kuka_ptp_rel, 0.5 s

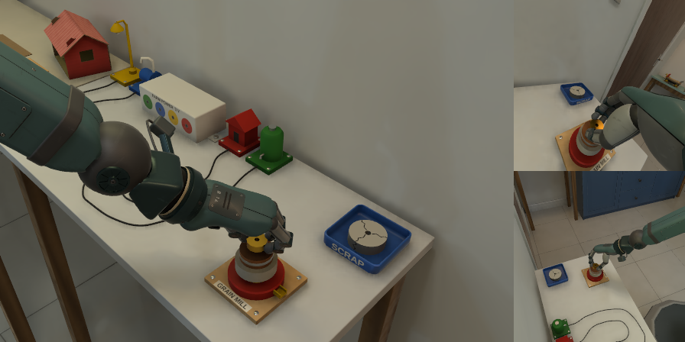R joints 3 18 116 -2 31, 638 1 86, 25 30 -92, 88 -46 9, 19, tips 18 31 124, 24 64 125, 6 66 125. Torso joints 491. Base. Camera 509 -467 577, 21 76 -61, 97 -25 2

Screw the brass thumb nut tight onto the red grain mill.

PTP_REL {A1 0.19, A2 -0.38, A3 0.62, A4 -0.90, A5 2.23}
GRIP(21.2)
SET_thumb({thumb_x -4.7, thumb_y -26.3, thumb_z 9.3})
SET_index({index_x 2.9, index_y 13.1, index_z 3.5})
SET_middle({middle_x 0.2, middle_y 15.3, middle_z 5.2})
